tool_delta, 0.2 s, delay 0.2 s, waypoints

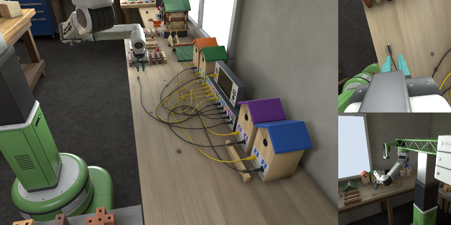R -173 624 1287, -5 91 42, 99 0 13, 21. Base. Camera 712, 0 60 80, 100 0 0

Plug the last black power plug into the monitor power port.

R520479533504500492500 B500500500
